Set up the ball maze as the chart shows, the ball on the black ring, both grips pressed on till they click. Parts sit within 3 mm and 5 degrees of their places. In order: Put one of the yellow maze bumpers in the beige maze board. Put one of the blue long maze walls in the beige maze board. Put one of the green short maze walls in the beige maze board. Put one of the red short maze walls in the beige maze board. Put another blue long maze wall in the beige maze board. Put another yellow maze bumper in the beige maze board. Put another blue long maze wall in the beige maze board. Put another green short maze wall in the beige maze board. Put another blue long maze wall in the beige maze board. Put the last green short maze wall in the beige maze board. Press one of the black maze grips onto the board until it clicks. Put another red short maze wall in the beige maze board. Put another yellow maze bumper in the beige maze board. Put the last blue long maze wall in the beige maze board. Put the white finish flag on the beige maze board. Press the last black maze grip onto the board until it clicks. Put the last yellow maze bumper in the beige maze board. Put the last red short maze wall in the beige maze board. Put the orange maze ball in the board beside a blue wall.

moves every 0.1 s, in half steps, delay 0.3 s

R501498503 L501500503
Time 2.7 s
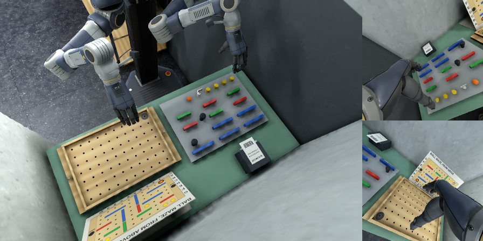C567 R467686333500600501551500414096t515488623i521606624m504606625r487607622l472604602e396683377 L569685395500600500449500586096t515512623i521394624m504394625r487393622l472396602e494674424

hold
Ri501500500r500489501l500498501
Ri502500500m501500500r500458494l502476507
Rm502500500r502436467l506446496 L500498504
Rm502500500r503448447l507438468
Ri501500500r502476454l504461454
Rr501496475l502487462
Rr500500493l500501483
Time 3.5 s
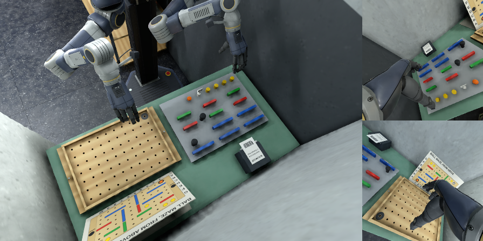C567 R467686333500600501551500414096t515488623i523605624m505606625r488551604l476565606e396683377 L569685395500600500449500586096t515512623i521394624m504394625r487393622l472396602e494674424

Rt500501500i500499500m500499500r500500497l501500495
R504500506t500509501i500488501m500491500l501500498 L498502495496500503500
R508504511t500511501i500485501m500488500r500500499 L493504481494500508500
R520510518t500515501i500487500m500488500l500500499 L488502464491500514500
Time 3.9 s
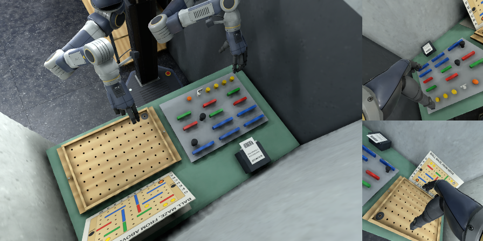C567 R467686333500600501551500414096t515488623i524605624m506606625r490540568l478539561e396683377 L569685395500600500449500586096t515512623i521394624m504394625r487393622l472396602e494674424

R532516526t500512500i500489500m500488500 L488498446489500519500
R545522536500498500500t500513500i500488500m500488500 L495488429486500526500
R556528546t500513500i500488500m500488500 L507472413485500533500e544444481
R568536554500498500500t500506500i500495500m500489500 L523460407492496536500e568432477
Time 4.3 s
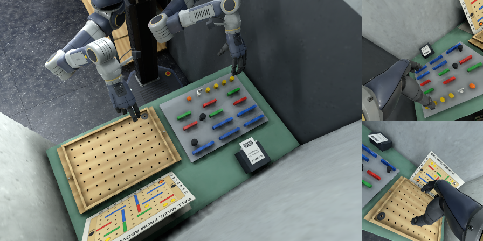C567 R470688335500600500551500414076t515501624i524590625m506594625r490540566l479539560e398684376 L566685389492600495449500586096t515512623i521394624m504394625r487393622l472396602e495672424

R575540561t500504500i500497500m500495500e541510479 L540452410501492536500e595432476
R575540561500496500500t500503500m500496500e545506479 L545450422511490529500e605442483
R569536556t500499500i500499500m500499500 L542454438517490521500e604450491
R565536555500498500500t500507499i500495499m500495499r500501498l500500499 L535458452523490513500
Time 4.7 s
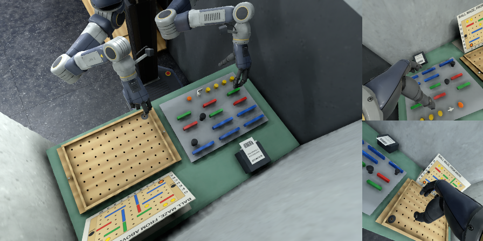C567 R483695345500600501552500415050t515514624i524578625m506579625r490540566l479539560e405687372 L568679369468594489448493585096t515512623i521394624m504394625r487393622l472396602e510658419

R570538559500498500500t500501500i500499500m500499500r500501500l501500500 L525460465524492505500
R577542562t500508499i500496500m500496499r500500499l500500499 L517466477523494498500
R581544564500498500500t500499500i500502500m500502500r500500501l500500501e581506483 L510474489517496492500
R580544566500496500500e581504487 L505482498511498492500
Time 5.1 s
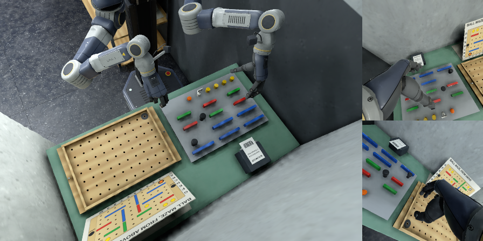C567 R498704357500600500554500416044t515517624i523575625m506576625r490540565l478539559e417688368 L576669356456590501445472579096t515512623i521394624m504394625r487393622l472396602e532648419

R578544565e589506493 L500492500504498495500
R579544563498498499500l501500500
R578544560 L500500504500500500500
R572544558500498500500 L500498504
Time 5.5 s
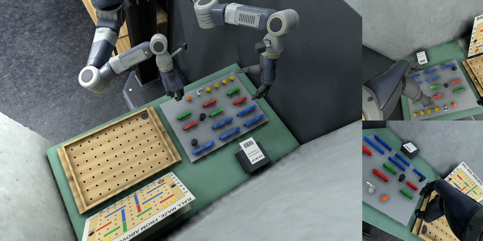C567 R516713371500600501555501417044t515518624i524576625m506577625r490540566l478539560e436690365 L578664353460591510442466574096t515512623i521394624m504394625r487393622l472396602e540644420

R559540549501496498500e562512513
R544532538
R528522524
R514514513
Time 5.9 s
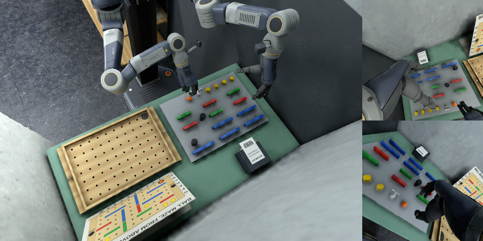C567 R532723384499600500557501418045t515517624i524577625m506577625r490540566l479539560e454693367 L578664353460591511442466574096t515512623i521394624m504394625r487393622l472396602e540644421

R504506506500500500500
hold
L498500504
hold
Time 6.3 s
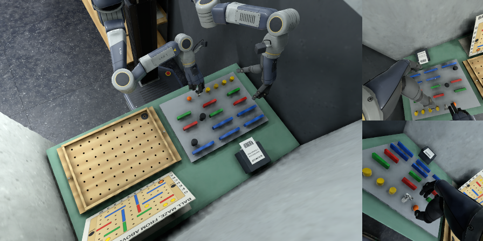C567 R538728388500600500557500418045t515517624i524577625m506577625r490540566l479539560e458694368 L578664353460591511442466574096t515512623i521394624m504394625r487393622l472396602e540644421

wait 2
L497498505
R498498504
hold
L498500504
hold
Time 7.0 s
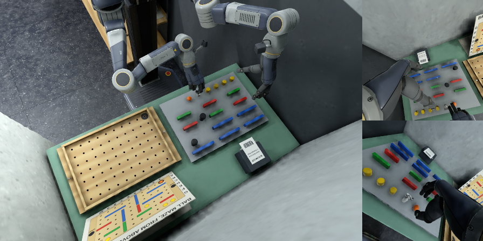C567 R538728388500600500557500418045t515517624i524577625m506577625r490540566l479539560e458694368 L578664354460591511442466574096t515512623i521394624m504394625r487393622l472396602e539644420

hold
R499494502e500492500 L498494504e503494499
R499482502e500480500 L498482504e503482499
R499466502e500466500 L498466504e504468500
R499452502e500458500 L498452504e508456502
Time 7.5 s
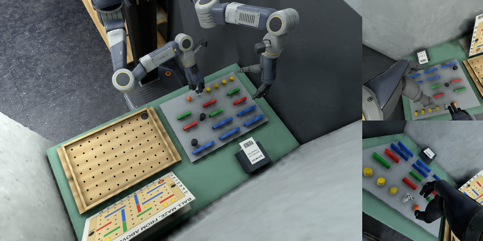C567 R538728388500600500557500418045t515517624i524577625m506577625r490540566l479539560e458694368 L578664354460591511442466574096t515512623i521394624m504394625r487393622l472396602e539644420

R499444502e503452499 L498444504e511448505
R499448502e503452499 L498446504e511450505
R499452502e501456498 L498452504e510456502
R499460502e500460500 L498460504e506462501
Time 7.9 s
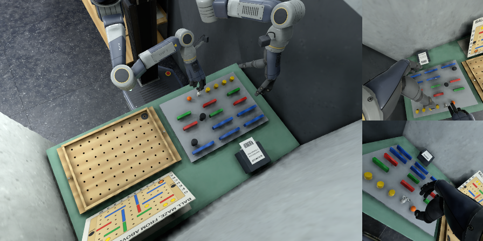C567 R538718388500600500557500418045t515517624i524577625m506577625r490540566l479539560e458685368 L578654354460591511442466574096t515512623i521394624m504394625r487393622l472396602e540635421

R499462502e500462500 L499462502e504464500
R499468502e497464501 L499470502e499466497
R499482502e497476501 L498482504e497480496
Le501494498
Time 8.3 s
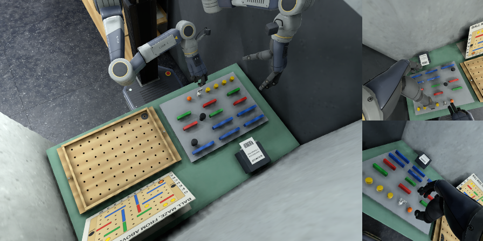C567 R538709388500600500557500418045t515517624i524577625m506577625r490540566l479539560e458675368 L578645354460591511442466574096t515512623i521394624m504394625r487393622l472396602e540626421

L498500504
hold
hold
hold
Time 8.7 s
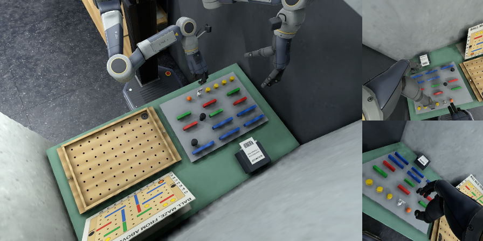C567 R538707388500600500557500418045t515517624i524577625m506577625r490540566l479539560e458672368 L578643354460591511442466574096t515512623i521394624m504394625r487393622l472396602e539623420

hold
Le515516496
Le520526494
Le521524497
Le521520499
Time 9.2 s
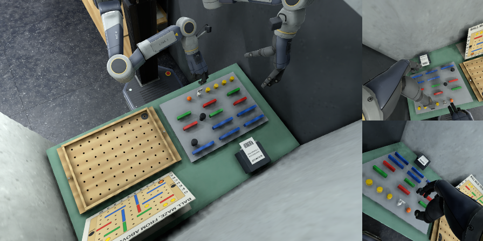C567 R538706388500600500557500418045t515517624i524577625m506577625r490540566l479539560e458672368 L577643354460591510442466574096t515512623i521394624m504394625r487393622l472396602e539624420

Le522518499
Le524518500
L498500504
hold
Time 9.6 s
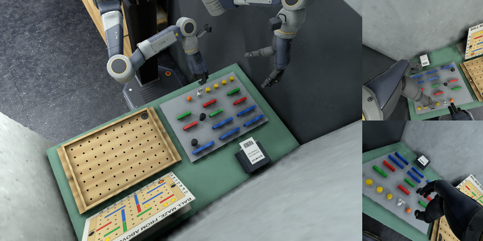C567 R538707388500600500557500418045t515517624i524577625m506577625r490540566l479539560e458672368 L578643354460591511442466574096t515512623i521394624m504394625r487393622l472396602e543629419

hold
B502503503
B509512513
B519524526
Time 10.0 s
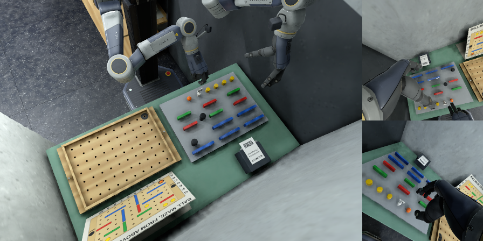C567 R538706388500600500557500418045t515517624i524577625m506577625r490540566l479539560e458672368 L578643354460591511442466574096t515512623i521394624m504394625r487393622l472396602e545631419

B526534535
B528538538
B525534535
B518523525
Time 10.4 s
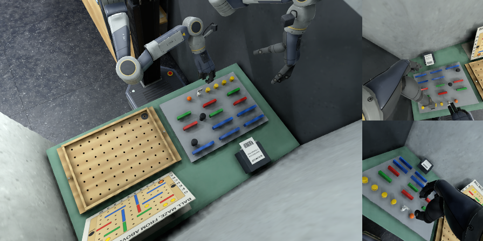C567 R554706391501600500563500422045t515517624i524577625m506577625r490540566l479539560e478672366 L596642359460591508437466570096t515512623i521394624m504394625r487393622l472396602e561630423

B508510511
hold
hold
hold
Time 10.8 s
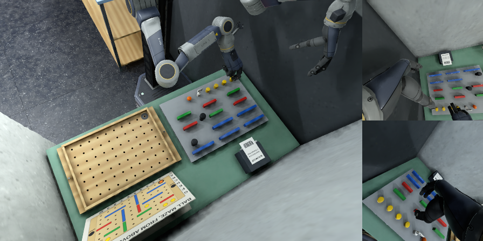C567 R578707397499600500569501427045t515517624i524577625m506577625r490540566l479539560e499672365 L623643369458590504432465565096t515512623i521394624m504394625r487393622l472396602e577631428

hold
hold
hold
hold
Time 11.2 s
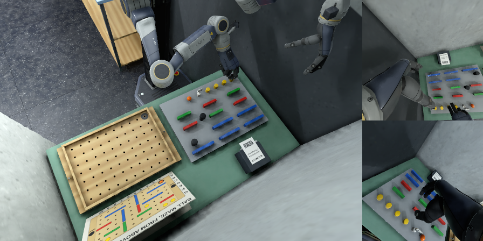C567 R574706396500600500568500427045t515517624i524577625m506577625r490540566l479539560e498672365 L618643368459591505432466565096t515512623i521394624m504394625r487393622l472396602e577630428

hold
hold
R504502505t500503500i500497500m500497500
R511508512t500505500i500499500m500498500
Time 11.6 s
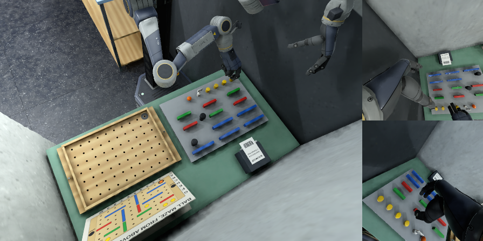C567 R575706396500600500568500427045t515517624i524577625m506577625r490540566l479539560e499672365 L619643368459591504432466565096t515512623i521394624m504394625r487393622l472396602e577631428

R519516522t501516498i500493500m500493499r500500498l500500498
R525522531500498500500t500502500i500499500m500499500r500500499l500500499
R535530542t501511498i499493499m500493499r500500498l500500498
R544540550t499493501i500501500m500501501r500500501l500500501e549510532
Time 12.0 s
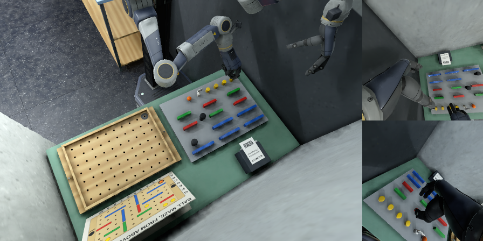C567 R577708398500600500568500427037t515523624i524574625m506574625r490540566l479539560e501673367 L619643368459591505432466565096t515512623i521394624m504394625r487393622l472396602e577631428

R550552554498498499500e551512538
R552564556i501503501e547520545
R542578549501498498500e534528544
R531584537
